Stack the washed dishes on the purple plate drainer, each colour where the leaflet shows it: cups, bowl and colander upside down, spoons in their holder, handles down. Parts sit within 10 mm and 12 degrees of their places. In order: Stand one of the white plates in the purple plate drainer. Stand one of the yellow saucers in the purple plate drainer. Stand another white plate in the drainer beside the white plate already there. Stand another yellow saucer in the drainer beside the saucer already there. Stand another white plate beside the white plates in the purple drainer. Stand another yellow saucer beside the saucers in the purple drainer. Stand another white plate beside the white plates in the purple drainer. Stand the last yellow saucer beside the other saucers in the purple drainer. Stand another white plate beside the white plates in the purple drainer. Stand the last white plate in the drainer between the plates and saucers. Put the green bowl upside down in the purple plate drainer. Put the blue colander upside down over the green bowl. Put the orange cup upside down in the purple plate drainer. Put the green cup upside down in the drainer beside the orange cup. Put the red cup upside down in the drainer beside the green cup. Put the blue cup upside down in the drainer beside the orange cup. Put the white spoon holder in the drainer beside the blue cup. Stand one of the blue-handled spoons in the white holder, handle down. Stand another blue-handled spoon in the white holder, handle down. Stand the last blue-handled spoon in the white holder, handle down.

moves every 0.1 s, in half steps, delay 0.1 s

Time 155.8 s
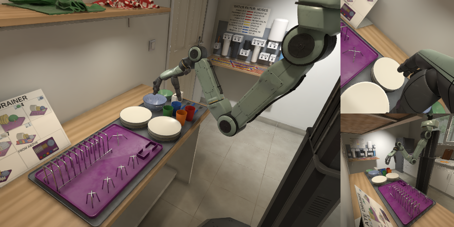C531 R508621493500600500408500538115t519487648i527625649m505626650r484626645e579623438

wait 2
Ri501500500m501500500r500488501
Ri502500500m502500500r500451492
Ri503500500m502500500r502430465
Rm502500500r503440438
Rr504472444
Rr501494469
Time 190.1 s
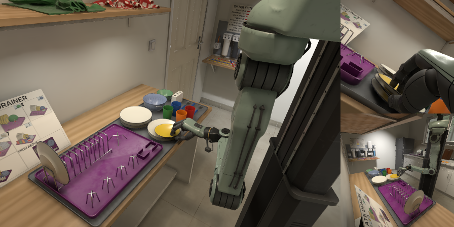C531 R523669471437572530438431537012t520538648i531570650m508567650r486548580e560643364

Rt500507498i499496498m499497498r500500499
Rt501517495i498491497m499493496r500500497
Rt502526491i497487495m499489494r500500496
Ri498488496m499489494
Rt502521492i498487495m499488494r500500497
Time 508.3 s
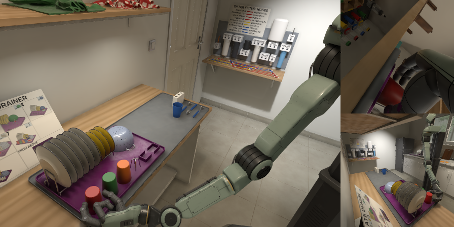C531 R452665363423495563437499422058t519517648i531594650m509594650r486550573e586627383

R567476510481506513500r500499505
R577476544470512518500
R578478579458516524500r500500502
R573480601451520529500
R569482614449522530500
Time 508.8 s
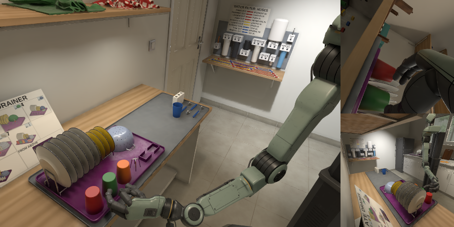C531 R472659374429503571432469434058t519517648i531594650m509595650r486548579e606638391

R564484619449524530500
R559488620449526530500
R557490624449526532500
R554494625448526534500
R552496625448526536500
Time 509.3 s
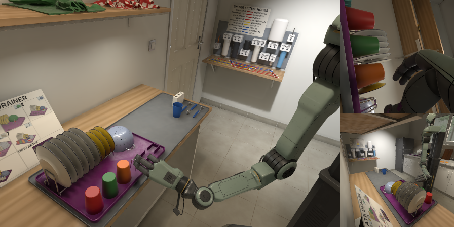C531 R490657408442524578437426476058t519517648i531594650m509595650r486549580e623643401

R550498626450528537500
R550500626451528539500
R552500627452530543500
R551504629454530546500
R551506629456530548500
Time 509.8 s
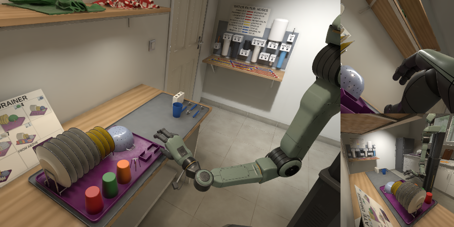C531 R505657442448541575471409530058t519517648i531594650m509595650r486549580e630644405

R554510627457532550500
R554512627458534555500
R552514627460534557500
R552516625461534560500
R552516625465536560500
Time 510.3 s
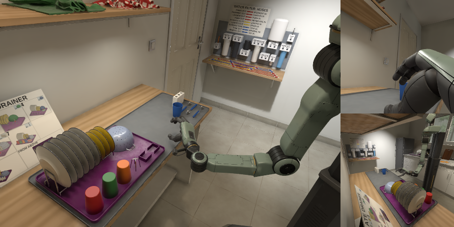C531 R520661477446545572528429565058t519517648i531594650m509595650r486549580e630644407

R552516625469538563500
R551518623472540566500
R549516618475540564500
R546512607478536557500
R535508581485528542500
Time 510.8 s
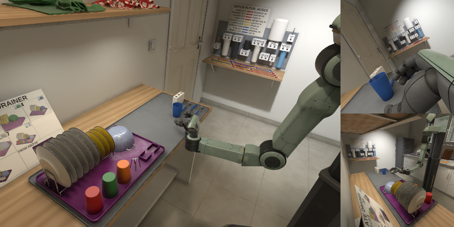C531 R534665510448532579578482560058t519518648i531594650m509595650r486549580e621642413

R522506551492520529500
R511502525497512514500
R504498509
hold
hold
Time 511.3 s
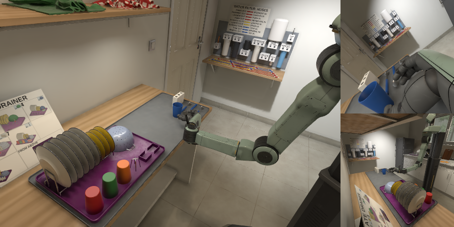C531 R538666520452527583587500550058t519518648i531594650m509595650r486549580e615641418

R496504507t500499500i500502500m499501499
R491508514t500495500i500506500m499505499
R485512525t500494500i500507500m500506500
R479516534498500502500
R478514538
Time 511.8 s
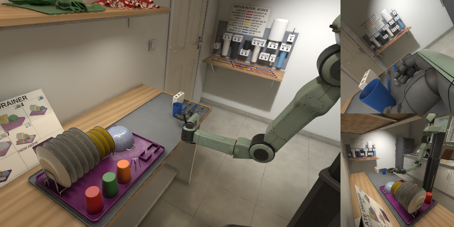C531 R536668525452527583587500550068t519513648i531600650m508600650r486549580e612640420

R480512537
R483508531
R485504525
R487500522
R490500520
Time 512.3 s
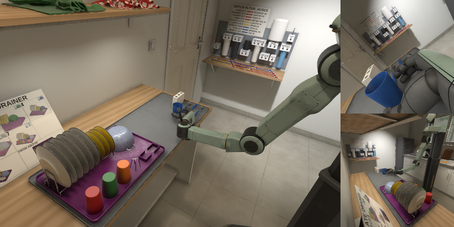C531 R531671534452528583587501550070t519512648i531601650m508601650r486549580e603636427

R493502515
R494500509
R497500504
hold
R500500500
hold
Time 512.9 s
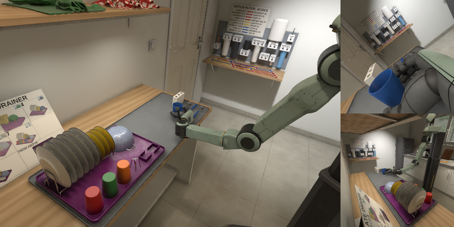C531 R529671537452528583587501550070t519512648i531601650m508601650r486549580e600634429

Rt500504500i500498500m500498500
Rt500507500i500495500m500495500
Ri500495500
Rt500505500i500495500m500495500
Rt500504500i500495500m500495500
Ri500495500m500495500
Rt500503500i500495500m500495500
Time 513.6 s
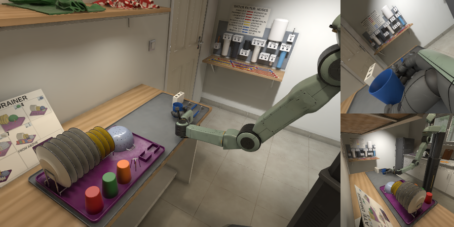C531 R529671537452528583587501550056t519519648i531594650m508594650r486549580e600634429

Rt500498500i500501500m500495500
Ri500501500m500495500
Rt500502500i500499500m500499500
Rt501509499i499495499m500499499r500500498
Rt501514498i499493499m500497498r500500496
